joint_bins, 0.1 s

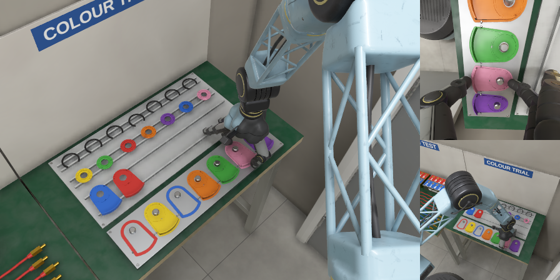R joints 34 51 5 107 -10 23 -29, 611 -311 24, 1 0 -100, 99 14 1, 77, tips 0 -51 176, 30 114 166, 0 49 178, -30 112 168. Torso joints 599. Camera 186 172 951, 44 -38 -81, -58 -81 6

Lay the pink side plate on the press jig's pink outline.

128 128 128 128 128 128 128 132 128 128 128 128 128 128 128 128 128 128 128 128 128
